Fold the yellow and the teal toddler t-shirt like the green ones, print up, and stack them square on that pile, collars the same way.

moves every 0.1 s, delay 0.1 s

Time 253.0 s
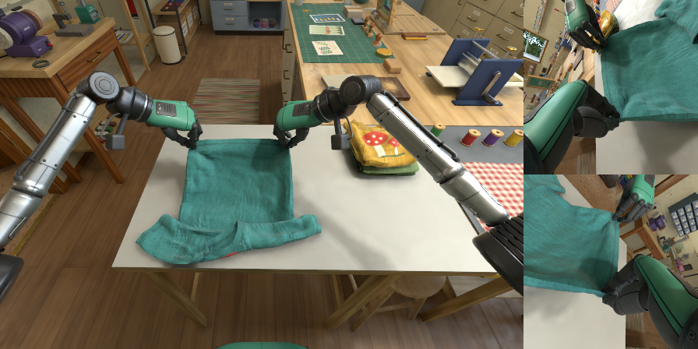C549 R518601363497596528403491520000t514539624i521549625m504549626r488547622l472549609e589575281 L454601363502596528403508479000t515458625i521448626m503452626r487453622l472451609e407580271 E500546

R502477487506501498500 L501477486506500501500
R501477486506501498500 L501477486506500501500
R501477486506501499500 L501478486506500501500
R501478486505500499500 L501478486505500501500
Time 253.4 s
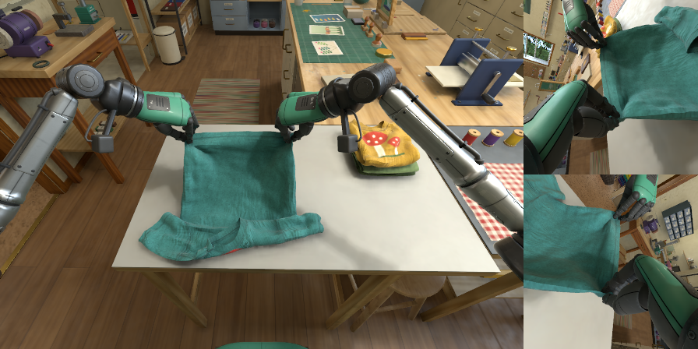C549 R518592358500593537402491520000t514539624i521549625m504549626r488547622l472549609e594574278 L454592358500593537403508479000t515458625i521448626m503453626r487453622l472451609e402579267 E500546

R502478486504500499500 L501478486504499500500
R502478486504500499500 L501478486504499500500
R502477486504500499500 L502478486504500501500
R502477486504501499500 L502478486504500501500
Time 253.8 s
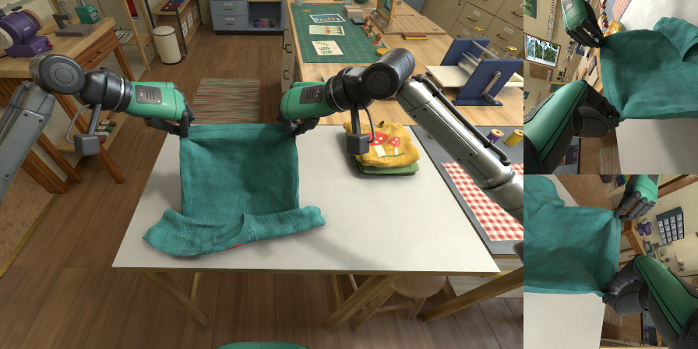C549 R519583353501590544402491520000t514539624i521549625m504549626r488547622l472549609e598572277 L455583352499590543403509478000t515458625i521448626m503453625r487453622l472451609e398578264 E500546

R502478486504501499500 L502478486504500501500
R501478486504500499500 L502479485504500501500
R502478485504500499500 L502478485504500501500
R502478485504500500500 L501479485504500501500
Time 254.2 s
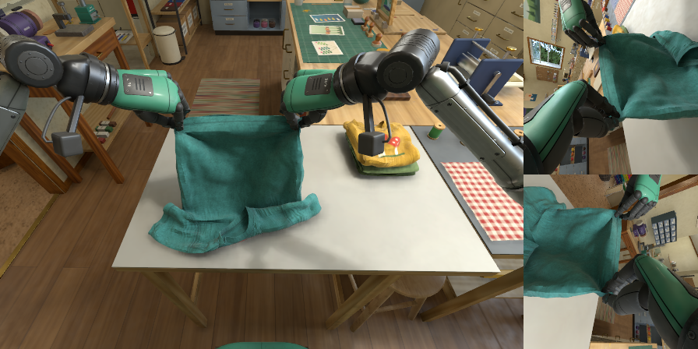C549 R520574347503587549402492520000t514539624i521549625m504550626r488547622l472549609e601570276 L456573347497587549403509479000t515458625i521448626m503453625r487453622l472451609e396576262 E500546

R502478485504501499500 L501478485504499500500
R502478485504501499500 L502479485504499501500
R501478485504500499500 L502479485504500501500
R502479485504500499500 L502478485504500501500
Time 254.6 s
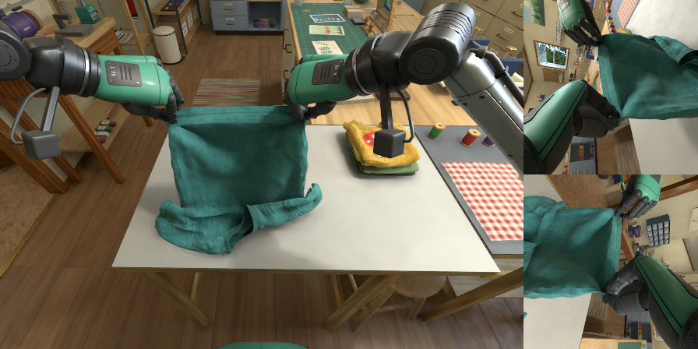C549 R520564341504584554403491520000t514539624i521549625m504550626r488547622l472549609e603567275 L456565341495584554403509478000t515458624i521448626m503453625r487453622l472451609e393574261 E500546

R502479486503500499500 L502478485503500501500
R503479486502500499500 L502478486502500500500
R502478485502500500500 L502479486502500500500
R502478485 L502479485
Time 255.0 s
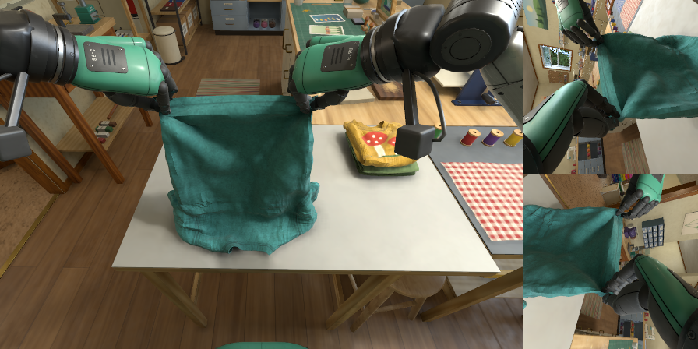C549 R521556336505581558402491520000t514539624i521550625m504550626r488547622l472549609e605564276 L457555335495582558403509479000t515458624i521447626m503453625r487453622l472451609e392571262 E500546

R502478485501500500500 L502479485
R503479485 L502479485501500501500
R503479485501501499500 L502479485
R503479484 L502479485501500500500
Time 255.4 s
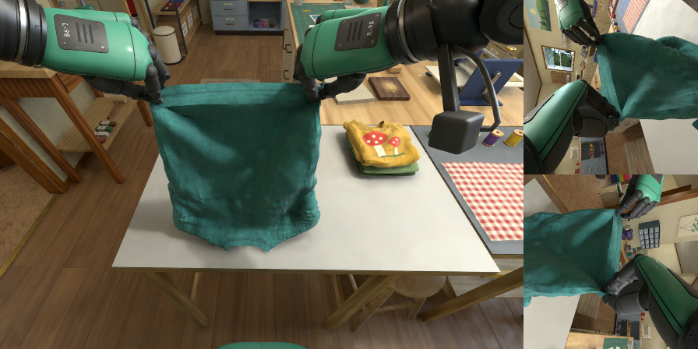C549 R522547329505580559402491520000t514539624i521550625m504550626r488547622l472549609e606561278 L458547329494581559403509479000t515458624i521447626m503453625r487453622l472451609e391568264 E500546

R502478484501500500500 L502479485501500500500
R502478485501500500500 L502479485
R502479485 L503479485501500501500
R503479485501500500500 L503479485
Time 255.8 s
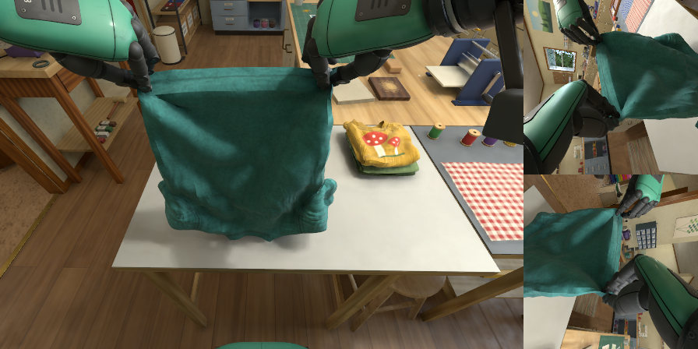C549 R523538323505579561402491520000t514539624i521550625m504550626r488547622l472549609e605556280 L459538323494580560403509479000t515458624i521447626m503453625r487453622l472451609e390563268 E500546

R503478486 L502478486501500500500
R502477486 L502478486500500500500
R502477487498500500500 L501478487499500500500
R502477487 L501477487498500500500
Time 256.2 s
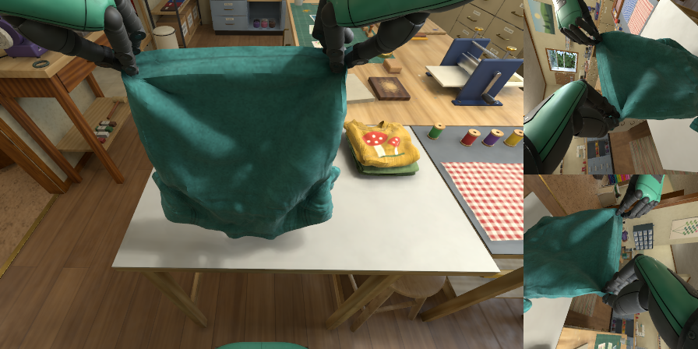C549 R524529317505579562402491520000t514539624i521550625m504550626r488547622l472549609e604550283 L460529317494579561403509479000t515458624i521447626m503453625r487453622l472451609e390557272 E500546

R502478487498500500500 L501477488497500500500
R502479488498500500500 L502479488e501478509
R502481490498500500500 L502482490498500499500e496478502
R501485492498500500500e499485503 L501485492e496482500
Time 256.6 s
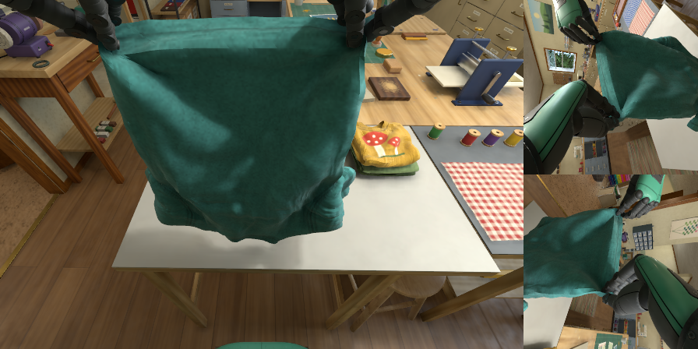C549 R525520312505580559402491520000t514539624i521550625m504550626r488547622l472549609e602543287 L461520312494581559403508479000t515458624i521447626m503453625r487453622l472451609e392548277 E500546

R501489494e504487499 L500489494499500500500
R501494497 L500494497499500500500
hold
R500500500
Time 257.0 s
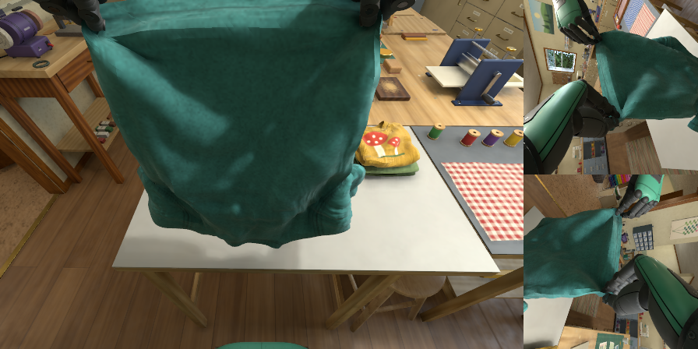C549 R525516310505581558403492521000t514539624i521550625m504550626r488547622l472549609e602538288 L462515310494582557403508478000t515458624i521447626m503453625r487453622l472451609e391543278 E500546

hold
hold
hold
L500499499
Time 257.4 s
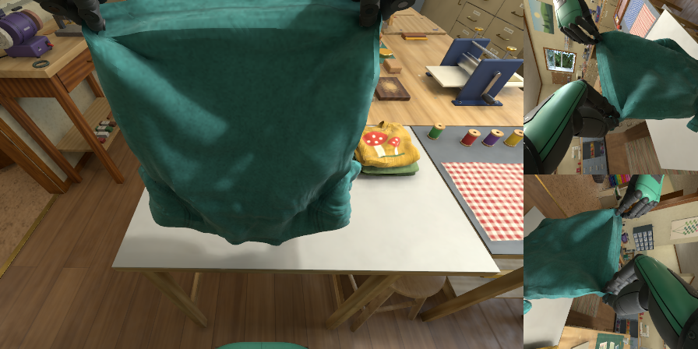C549 R525516310505581558402492521000t514539624i521550625m504550626r488547622l472549609e602538288 L462516310494582557403509478000t515458624i521447626m503453625r487453622l472451609e391543278 E500546

hold
hold
L500499500
hold
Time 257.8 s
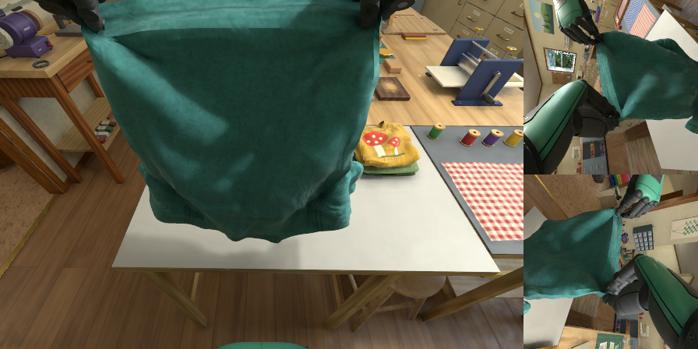C549 R525516310505581558402492521000t514539624i521550625m504550626r488547622l472549609e602538288 L462515310494582557403509478000t515458624i521447626m503453625r487453622l472451609e391543278 E500546

hold
hold
hold
hold
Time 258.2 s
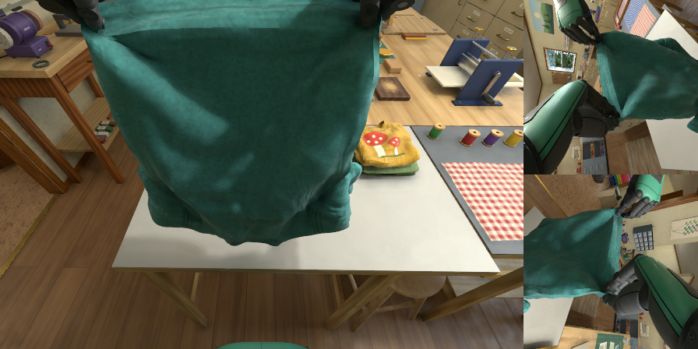C549 R525516310505581558402492520000t514539624i521550625m504550626r488547622l472549609e602538288 L462515310494582557403509478000t515458624i521447626m503453625r487453622l472451609e391543278 E500546

hold
hold
hold
hold
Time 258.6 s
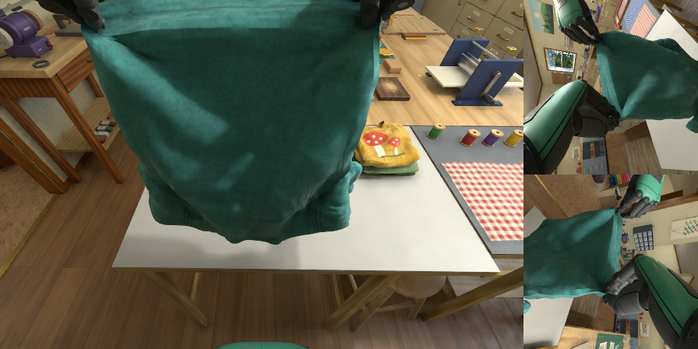C549 R525516310505581558402492520000t514539624i521550625m504550626r488547622l472549609e602538288 L462515310494582557403509478000t515458624i521447626m503453625r487453622l472451609e391543278 E500546

hold
R500502500 L500502500
R500508501e503507500 L500509500e497506498
R500517501e504515501 L500517501e495514498
R500526501499500500500e505522501 L500526501e494521498
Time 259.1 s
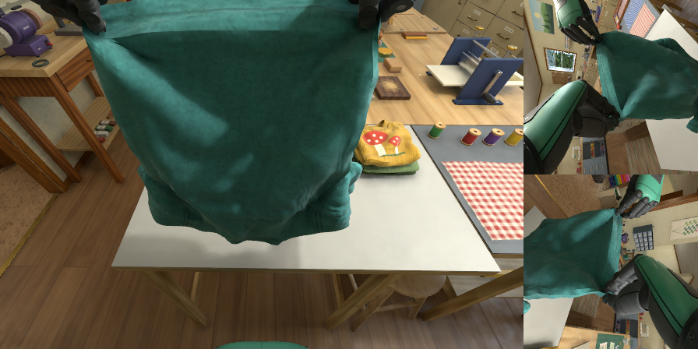C549 R525516309505581558402491520000t514539624i521550625m504550626r488547622l472549609e603537287 L462516309494582557403509478000t515458624i521447626m503453625r487453622l472451609e390542277 E500546

R500526502e504523502 L500526502e494521499
R500525501e503523503 L499526501499500500500e495522500
R500521500e501521505 L499522500e497520503
R501519499e501519505 L500519499e498519504
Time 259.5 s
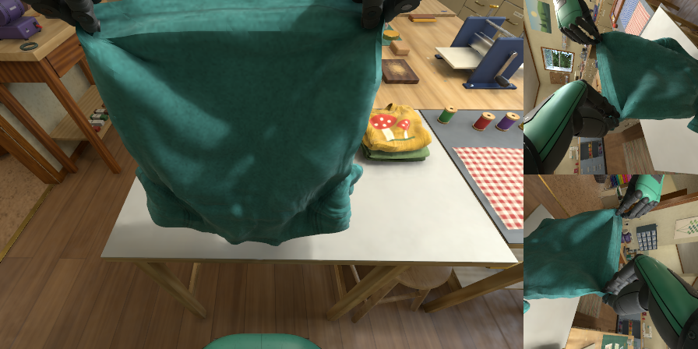C551 R525517307505582557402492520000t514539624i521550625m504550626r488547622l472549609e604536284 L462517306494582557403508478000t515458624i521447626m503453625r487453622l472451609e388541273 E500546

R501518499e501518505 L500518499e498517504
R500518499e501517505 L500518499e497517504
R500514498e500514507 L500514499501500500500e498514506
R500507498e499507506 L500507498e500508506
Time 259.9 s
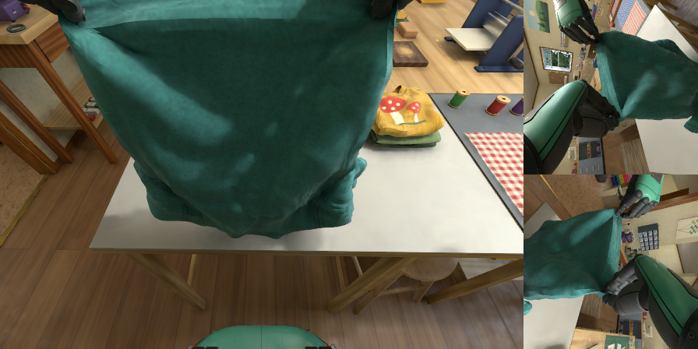C553 R525516303505582557402492520000t514539624i521550625m504550626r488547622l472549609e605534283 L462515303494582557403508478000t515458624i521447626m503453625r487453622l472451609e387539271 E500546

hold
hold
R500500498
L500500499
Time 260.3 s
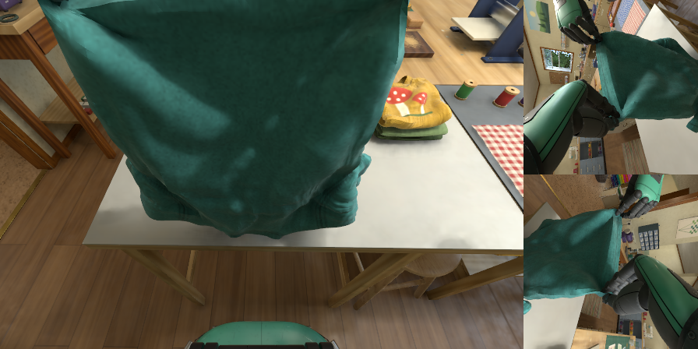C553 R525513301505582557402491520000t514539624i521550625m504550626r488547622l472549609e604533283 L462512301494582557403509478000t515458624i521447626m503453625r487453622l472451609e387537271 E500546

hold
hold
hold
R500500500501500500500
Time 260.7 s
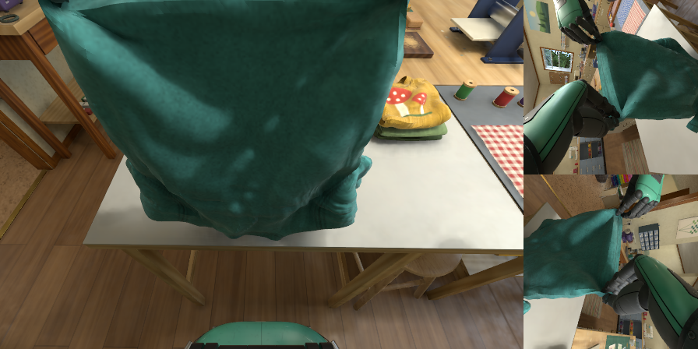C553 R525513301505582557402492521000t514539624i521550625m504550626r488547622l472549609e604533283 L462513301494582557403509478000t515458624i521447626m503453625r487453622l472451609e387537271 E500546

hold
hold
R500502503 L500502503
R500504507 L500505506
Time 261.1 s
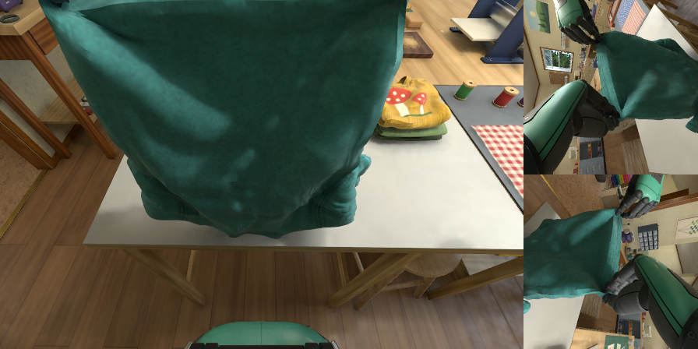C553 R525513301505581558402491520000t514539624i521550625m504550626r488547622l472549609e604533283 L462513301494582557403509478000t515458624i521447626m503453625r487453622l472451609e387537271 E500546

R500506511 L500507511
R500508514 L500509514
R500511517 L500511516
R501513518 L500513517
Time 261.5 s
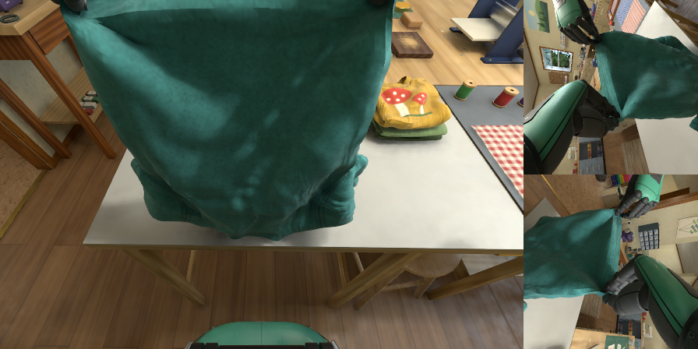C553 R525516306505581558402491520000t514539624i521550625m504550626r488547622l472549609e605535283 L462516306494582557403509478000t515458624i521447626m503453625r487453622l472451609e387540271 E500546

R500513518 L500514517501501500500
R500514518 L500515516
R500515517 L499515516
R500516516 L500516515
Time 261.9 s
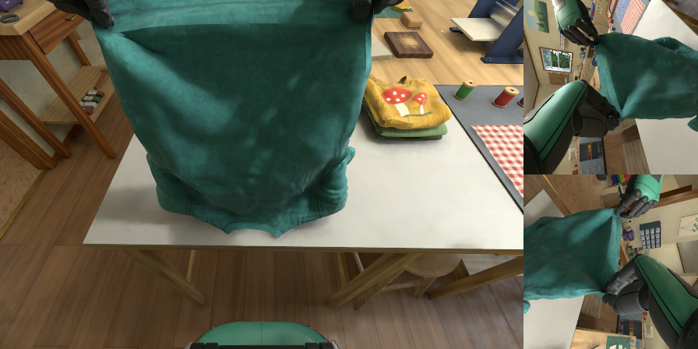C553 R525522314505581558402492520000t514539624i521550625m504550626r488547622l472549609e606540281 L461522313495581558403508479000t515458624i521447626m503453625r487453622l472451609e387544269 E500546

R500516515 L500516515500500499500
R500517515 L501517515
R500517515 L500516515
R500516515 L500516515
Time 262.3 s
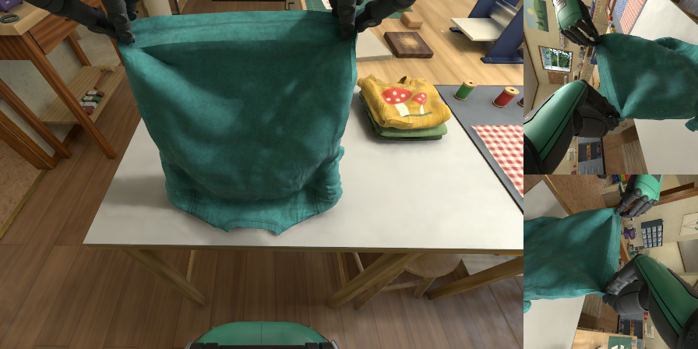C553 R525529320505581558402492520000t514539624i521550625m504550626r488547622l472549609e607545279 L461529319495582557403509479000t515458624i521447626m503453625r487453622l472451609e386549267 E500546

R500516516 L500516515
R500516516 L501516516500500500500
R500516516 L501516516499500500500
R500516516499500501500 L500516516
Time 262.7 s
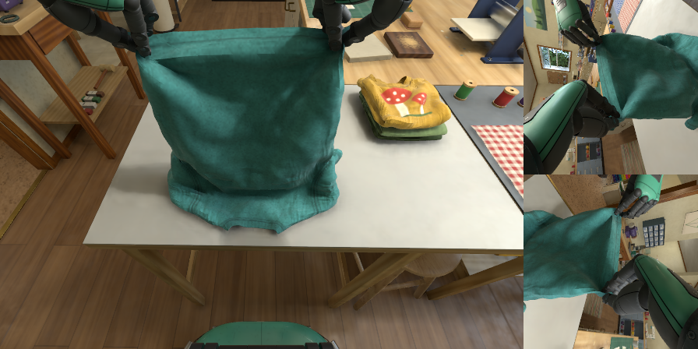C553 R525535326505581558402492520000t514539624i521550625m504550626r488547622l472549609e608549277 L461536326495582557403509479000t515458624i521447626m503453625r487453622l472451609e386552265 E500546

R500516516 L500516516499500500500
R500516516 L500515516
R500515516500499500500 L500515516
R500515516499499500500 L500515516499500499500
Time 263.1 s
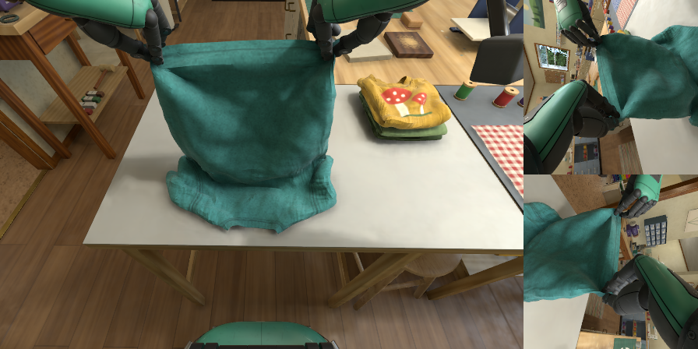C553 R525542333504582557402491520000t514539624i521550625m504550626r488547622l472549609e608553276 L461542332495583556403508479000t515458624i521447626m503453625r487453622l472451609e388555265 E500546

R500514515499500500500 L500514515
R500513513 L500513513
R500510510 L500510510
R500507507 L500506507500500500500
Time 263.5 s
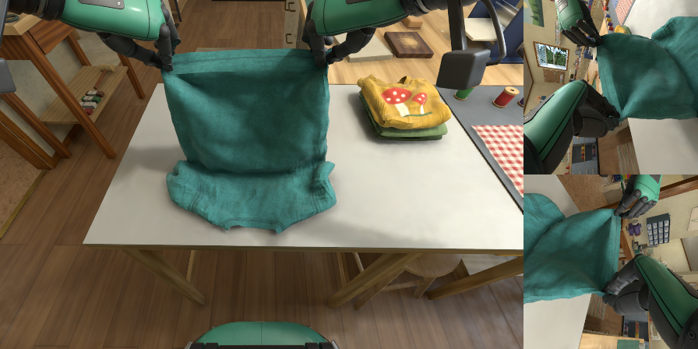C553 R525548339504583556402491520000t514539624i521550625m504550626r488547622l472549609e607555276 L461548338496583555403509479000t515458624i521447626m503453625r487453622l472451609e389558266 E500546

R500503504500500500500 L500503504
hold
hold
hold
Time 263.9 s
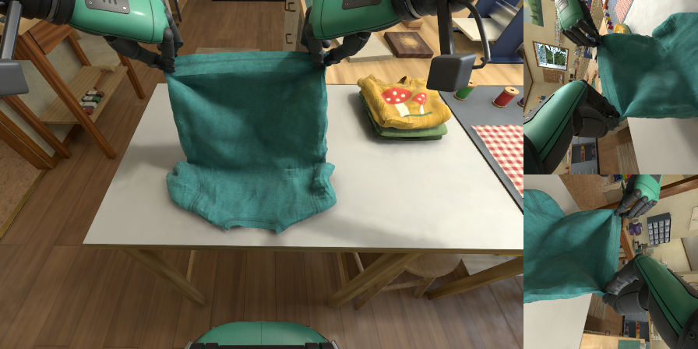C553 R525549341504583556402491520000t514539624i521550625m504550626r488547622l472549609e606556276 L461550340496583555403509479000t515458624i521447626m503453625r487453622l472451609e389559266 E500546

hold
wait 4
R500500500 L500500500
R500502502 L500502502
R500505506499500500500 L501505505499500500500
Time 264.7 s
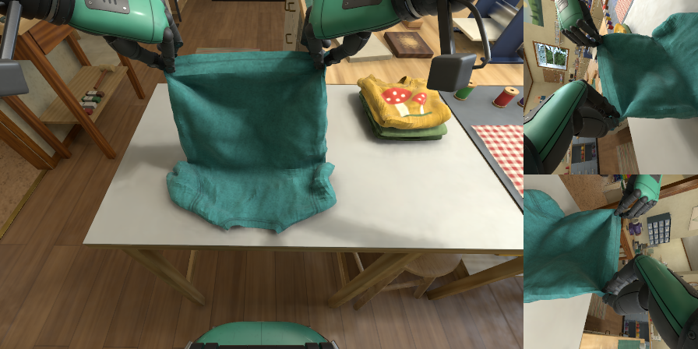C553 R525549341504583556402491520000t514539624i521550625m504550626r488547622l472549609e606556276 L461550340496583555403509479000t515458624i521447626m503453625r487453622l472451609e389559266 E500546

R500509510 L501509509
R500512513498500501500 L500512513498500500500
R500514515498500501500 L500514515498501499500
R500515516498500500500 L500515516498501499500
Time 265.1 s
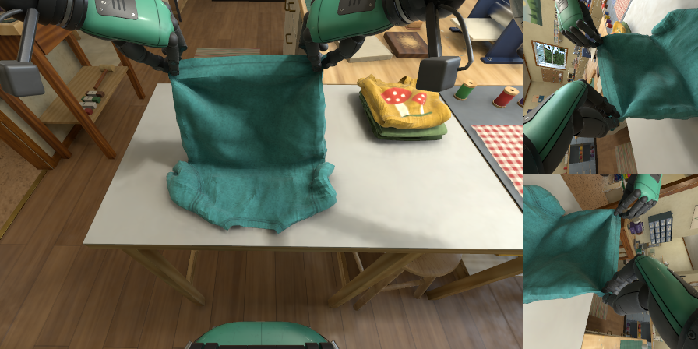C553 R525553344504584554402491520000t514539624i521550625m504550626r488547622l472549609e605558276 L461553343496584554403509479000t515458624i521447626m503453625r487453622l472451609e391560267 E500546

R500516517498499500500 L500516517498500500500
R500516517498500501500 L500516517498500500500
R500516517498500501500 L501516517
R500517517498500500500 L501516517498500499500
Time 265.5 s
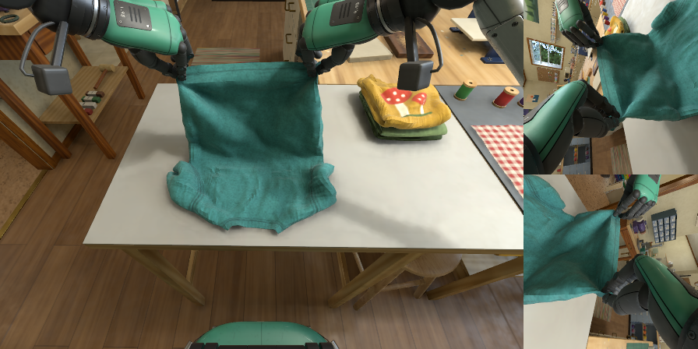C553 R525559351503586551402491520000t514539624i521549625m504550626r488547622l472549609e603560277 L461560350497586551403508479000t515458624i521447626m503453625r487453622l472451609e394562269 E500546

R500516517498500500500 L500516517
R501516517498500500500 L500515517498500499500
R500516517498500501500 L500515517498500500500
R500516517498500501500 L501516517498500500500
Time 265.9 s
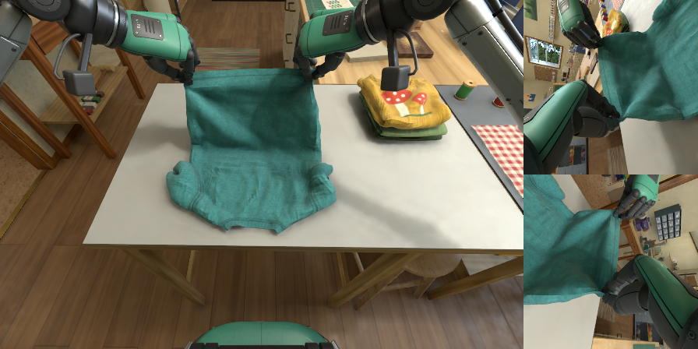C553 R525566358502587549402491520000t514539624i521549625m504550626r488547622l472549609e600561279 L461567357498588548403509479000t515458624i521447626m503453625r487453622l472451609e397564271 E500546

R500516517 L501516517498500500500
R501516517498499500500 L500516517
R501516517 L500515517499500499500
R500516517498500500500 L500516517498500499500
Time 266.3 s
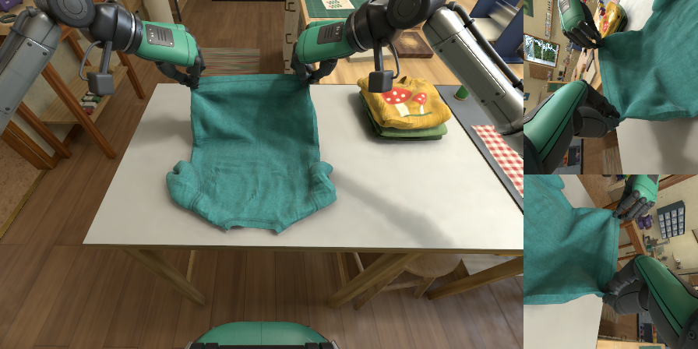C553 R525573365501589546402491520000t514539624i521549625m504550626r488547622l472549609e596563281 L462574364498589545403508479000t515458624i521448626m503453625r487453622l472451609e401565274 E500546

R500516517498500501500 L500516518
R500516517497500501500 L500516518497500500500
R500515517497500501500 L501515518497500500500
R500515517497500500500 L501515517497500499500
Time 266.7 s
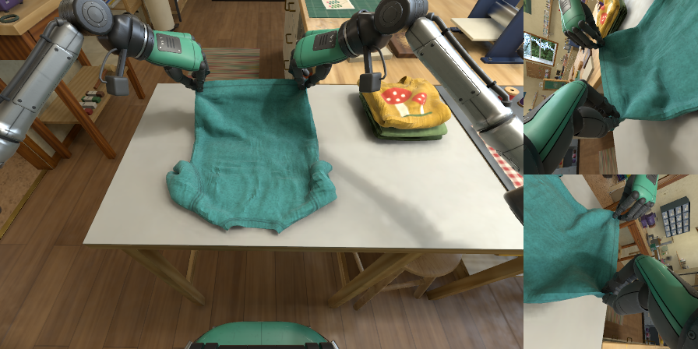C553 R525580372500591542402491520000t514539624i521549625m504550626r488547622l472549609e592564283 L462581371499591542403509479000t515458624i521448626m503453626r487453622l472451609e405566278 E500546

R500516517497500500500 L500515517497501499500
R500516518496500501500 L500515518496501499500
R500516518496500501500 L500515518496500500500
R501516517497499501500 L500516518497500500500
